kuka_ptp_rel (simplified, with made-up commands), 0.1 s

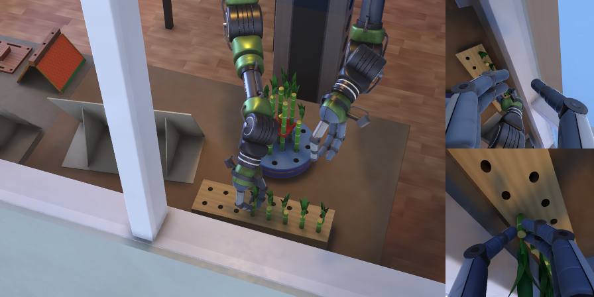R joints -29 42 42 -30 -53 -115, 703 93 118, 6 16 -98, -94 35 0, 6, tips 0 -12 146, 12 11 147, -12 11 147. L joints 10 20 115 27 -67 153, 684 257 388, 54 -7 -84, 78 -33 53, 34, tips 0 26 145, 12 -24 146, -12 -25 147. Torso joints 682. Base. Camera 1700 464 1602, -59 -27 -76, -39 92 -2

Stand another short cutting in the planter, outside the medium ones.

R: PTP_REL {A1 0.00, A2 -0.52, A3 2.52, A4 0.69, A5 -1.73, A6 -1.21}
R: GRIP(2.3)
L: GRIP(33.5)
